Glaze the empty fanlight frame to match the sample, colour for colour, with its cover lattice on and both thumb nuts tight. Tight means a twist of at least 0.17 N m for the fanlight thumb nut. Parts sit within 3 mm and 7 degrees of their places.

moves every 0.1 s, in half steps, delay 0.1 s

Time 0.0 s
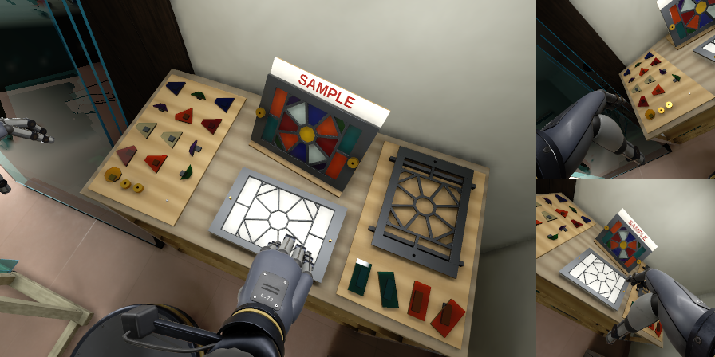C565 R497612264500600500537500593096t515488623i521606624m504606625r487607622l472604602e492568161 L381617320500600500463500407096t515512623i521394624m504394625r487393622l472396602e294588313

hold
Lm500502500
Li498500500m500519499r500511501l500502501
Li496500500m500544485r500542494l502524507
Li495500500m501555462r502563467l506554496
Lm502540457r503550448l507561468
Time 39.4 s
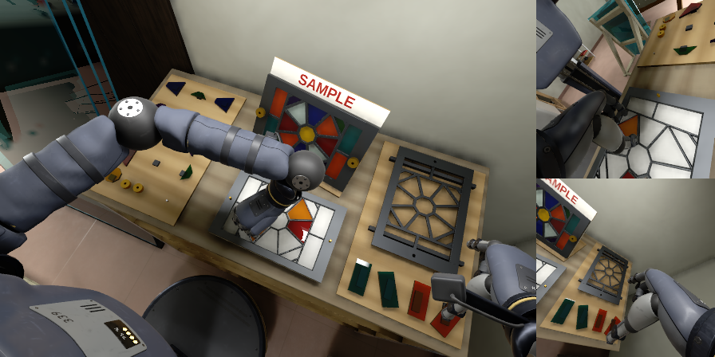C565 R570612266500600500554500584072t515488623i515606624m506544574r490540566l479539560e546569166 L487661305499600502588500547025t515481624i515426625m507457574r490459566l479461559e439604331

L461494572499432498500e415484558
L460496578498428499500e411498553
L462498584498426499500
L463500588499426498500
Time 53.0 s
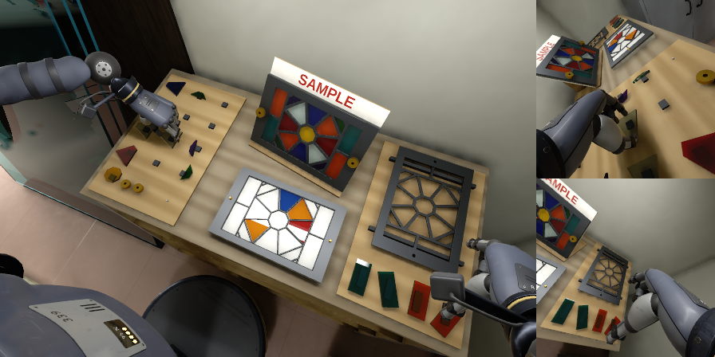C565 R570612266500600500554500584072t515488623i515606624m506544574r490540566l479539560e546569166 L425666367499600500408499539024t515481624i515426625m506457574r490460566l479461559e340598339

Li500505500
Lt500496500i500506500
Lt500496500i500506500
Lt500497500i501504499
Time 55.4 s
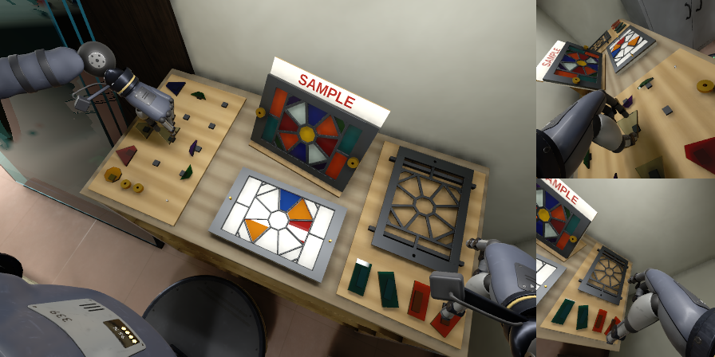C565 R569612266500600500554500584072t515488623i515606624m506544574r490540566l479539560e546569166 L427659366500600500408500540020t515478625i516431626m506455562r490457556l478458551e340596338

L572490433500522500500e545496526
L587494420498526501500e560494533
L596496414498526501500e577494536
L597498409499526502500
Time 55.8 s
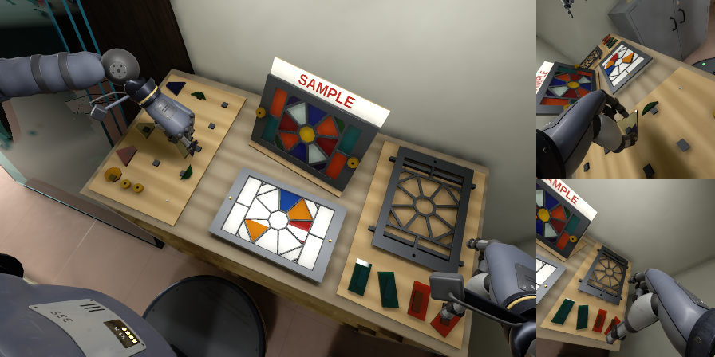C565 R570612266500600500554500584072t515488623i515606624m506544574r490540566l479539560e546569166 L443656351499600499416499554020t515478625i516431626m506455562r490457556l478458551e349595344

L597498409500528500500
L597500409500528500500e603500526
L597500409498528501500e614502519
L597500409498528501500e622504510
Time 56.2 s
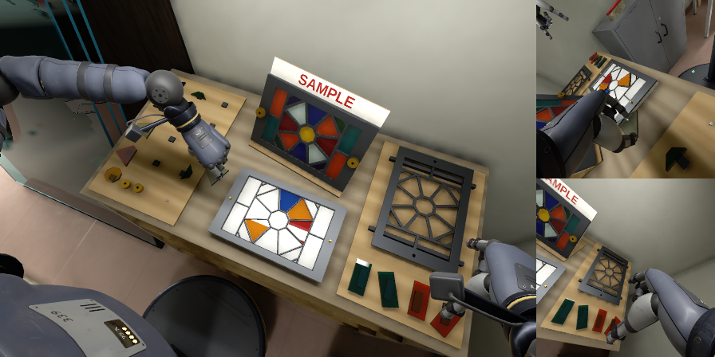C565 R569612266500600500554500584072t515488623i515606624m506544574r490540566l479539560e546569166 L464656332498600500429499570020t515478625i516431626m506455562r490457556l478458551e370594351

L598500409498528501500e627502500
L597500409498528501500e628504490
L597500411498526501500e625512478
L594502414500526500500e622514469
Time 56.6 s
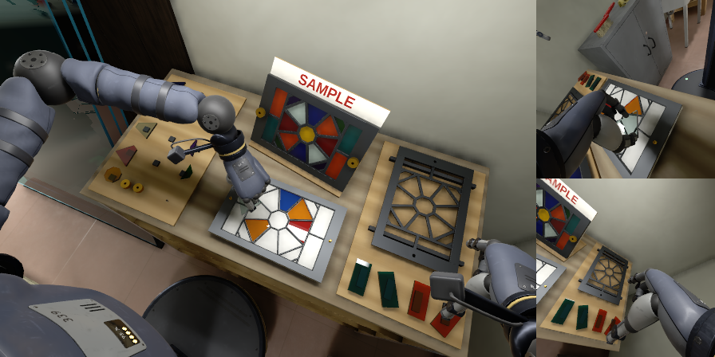C565 R570612266500600500554500584072t515488623i515606624m506544574r490540566l479539560e546569166 L485656312496600499445499584020t515478625i516431626m506455562r490457556l478458551e397595351

Re498498501 L587506419499524498500e615514460
L574510431498522499500e596516457
L559512445498518499500
L532526468
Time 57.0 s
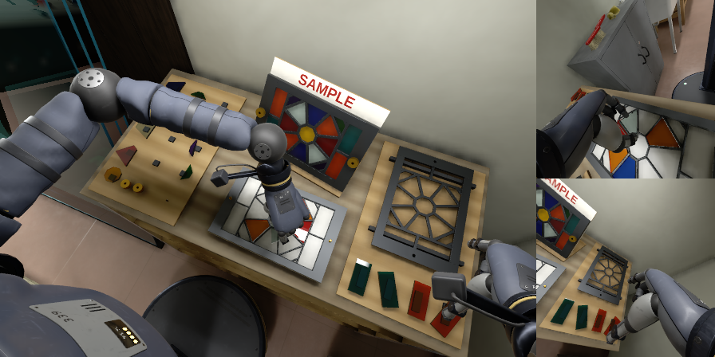C565 R570612266500600500554500584072t515488623i515606624m506544574r490540566l479539560e546568166 L503658296496600498461500592020t515478625i516431626m506455562r490457556l478458551e422598343

L513530488
L502520499
hold
L498500501
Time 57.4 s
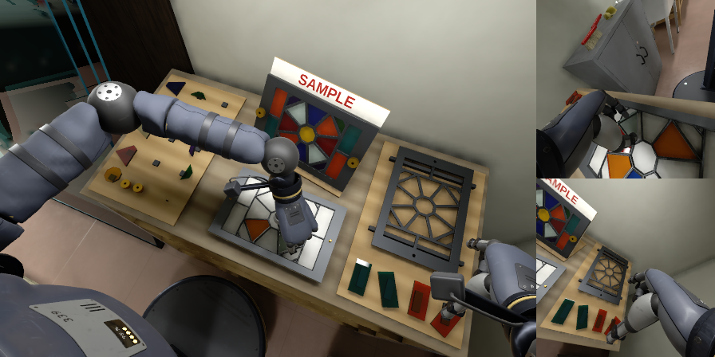C565 R570612266500600500554500584072t515488623i515606624m506544574r490540566l479539560e546568166 L507663293496600498463500593020t515478625i516431626m506455562r490457556l478458551e428602339

hold
hold
L500504500500502500500
L498508501
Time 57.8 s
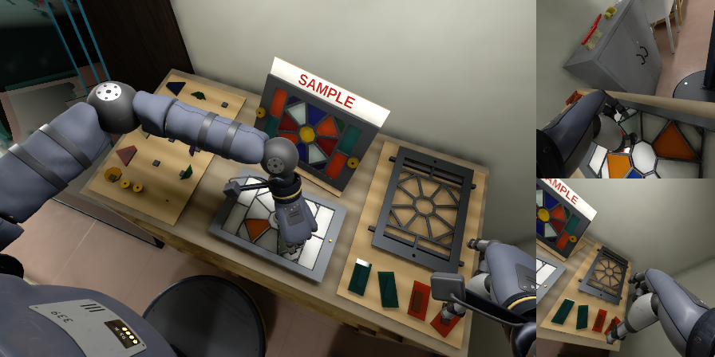C565 R570612266500600500554500584072t515488623i515606624m506544574r490540566l479539560e546568166 L506663293496600498463500593020t515478625i516431626m506455562r490457556l478458551e428602339

L498510501
L500510500
L500508500
L500506500
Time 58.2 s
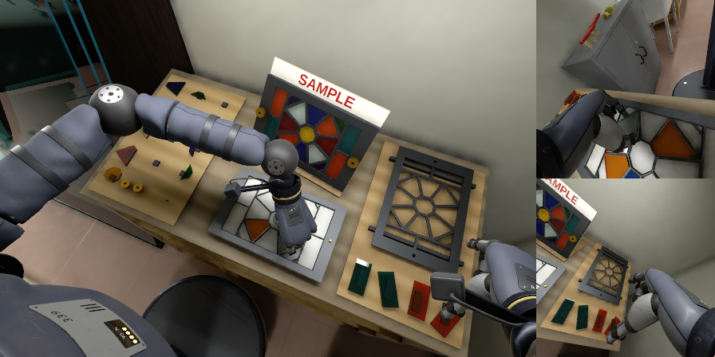C565 R570612266500600500554500584072t515488623i515606624m506544574r490540566l479539560e546569166 L506665293496600498464500593020t515478625i516431626m506455562r490457556l478458551e428604339

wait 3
Lt501488497i501512497m500500501r500500501l500500501
L500498500t500493499i500505499m500501505r500502503l500500503
Lt499500500i499498500m500503508r500501505l501502506
Lt499502500i499495500m500501507r500502505l501502507
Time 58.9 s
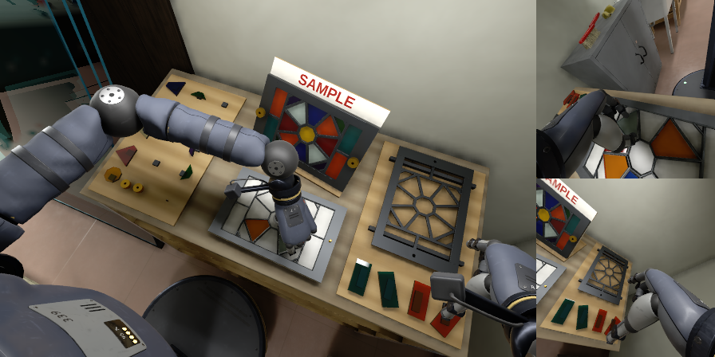C565 R570612266500600500554500584072t515488623i515606624m506544574r490540566l479539560e546569166 L506666293496600498464500593020t515479624i516431626m506455564r490458557l478458552e428604339

Li500495500m500499505
Lt500502500i500497500m500499504r500500502l500501503
Lm500500502r500500502
Lm500500502r500500502
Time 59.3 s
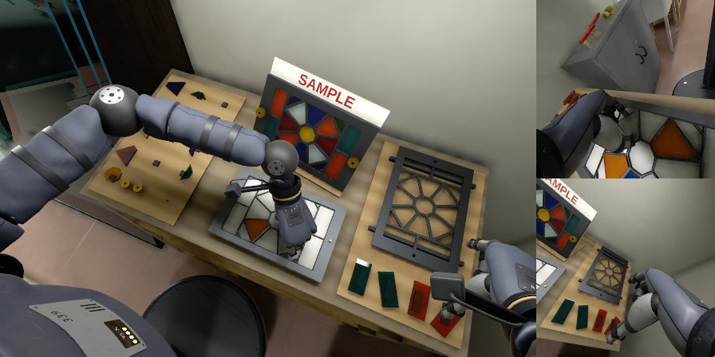C565 R570612266500600500554500584072t515488623i515606624m506544574r490540566l479539560e546568166 L506665293496600498464500593024t515480624i515426626m506456572r490459562l479460559e428604339

L498498501r500500502
L498494501r500500502
L497486503502496499500
L490478507502488499500
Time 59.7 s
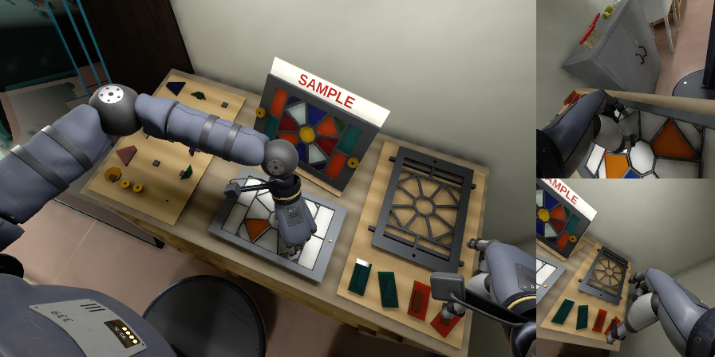C565 R570612266500600500554500584072t515488623i515606624m506544574r490540566l479539560e546569166 L506665293496600498463500593024t515480624i515426626m506456574r490459565l478461559e428604339

L476478519500474500500e460472526
L458484535501454502500e430460539
L443490548502438501500e409448545
L434494553504428499500
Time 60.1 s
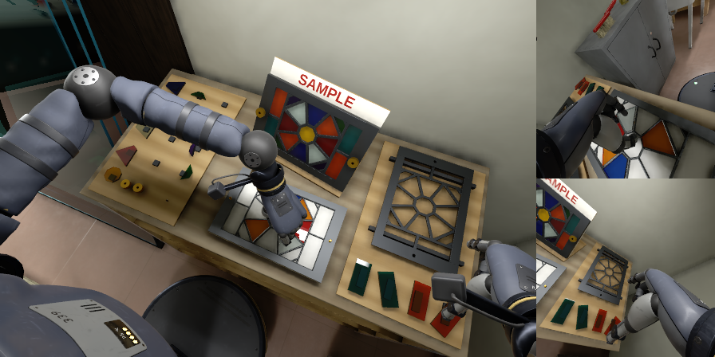C565 R570612266500600500554500584072t515488623i515606624m506544574r490540566l479539560e546568166 L500661299496600499441498580024t515480624i515426626m506456574r490459566l478461559e419598344

L433494555504426499500
L434494553502426499500
L434496553501426502500e415464510
L434498553501426502500e412502511
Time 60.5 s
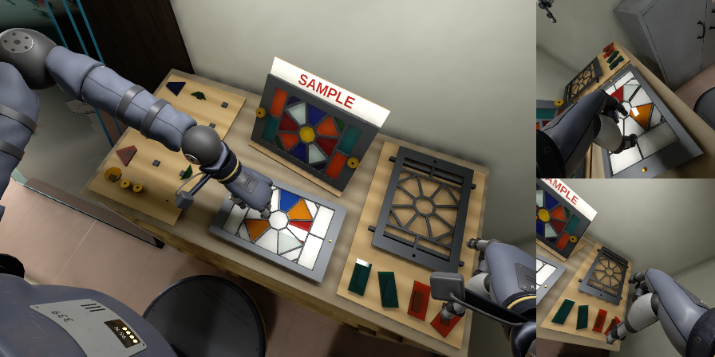C565 R570612266500600500554500584072t515488623i515606624m506544574r490540566l479539560e546569166 L485660310497600499407498538024t515480624i515426626m506456574r490459566l478461559e399583350

L433500557502424501500
L434500559504422499500
L433502557504422499500
L435500556502422501500e440522495
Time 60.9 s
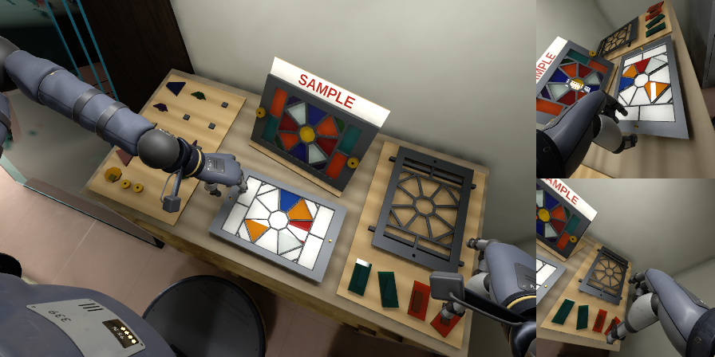C565 R569612266500600500554500584072t515488623i515606624m506544574r490540566l479539560e546568166 L471660322498600499402498482024t515480624i515426626m506456574r490459566l478461559e380586352

L435500556502422501500e453512495
L434500559502422501500e460510493
L434498559502424501500e469508494
L431502557503424503500e476512495
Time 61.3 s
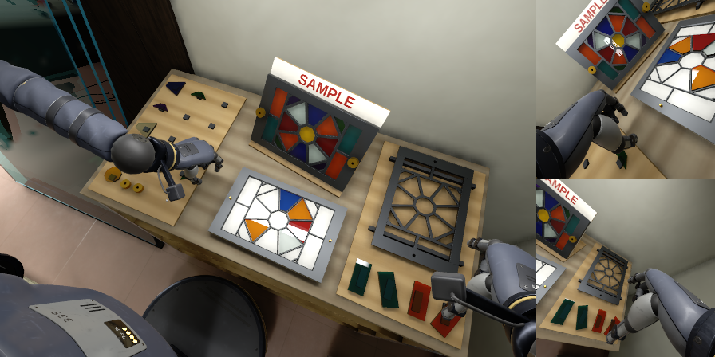C565 R570613266500600500554500584072t515488623i515606624m506544574r490540566l479539560e546569166 L456660334499600499427499431024t515480624i515426626m506456574r490459566l478461559e368590350

L433498557502422501500e480506495
L431504557501422502500e482508495
L434500559501422502500e487506498
Re500492500 L433502557501422504500e493498498
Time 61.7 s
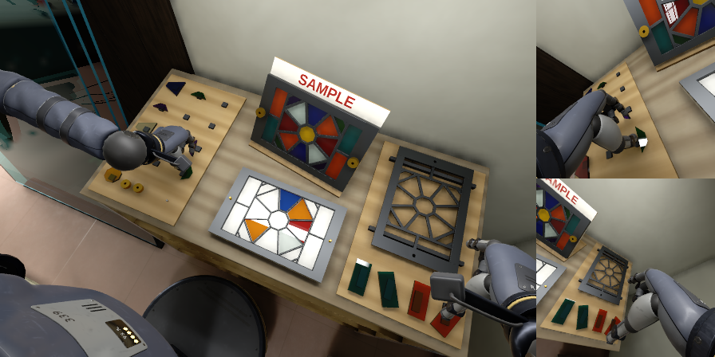C565 R570612266500600500554500584072t515488623i515606624m506544574r490540566l479539560e546569166 L442659346500600499476499403024t515480624i515426626m506456574r490459566l478461559e361592349

L431502557501424504500e495494497
L431502557501424502500e493496496
L433500557501422502500
L431502557501422502500
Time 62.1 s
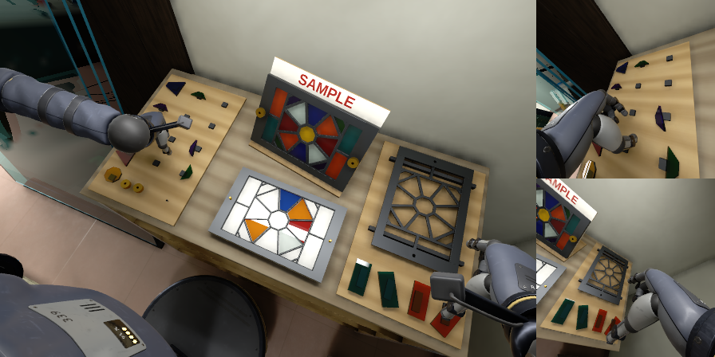C565 R570612266500600500554500584072t515488623i515606624m506544574r490540566l479539560e546568166 L427659359500600500532500405024t515480624i515426626m506456574r490459566l478461559e358591348

L433504557501424502500
L437504554501428502500
L443504548501434502500
L452504541500444500500e494500500
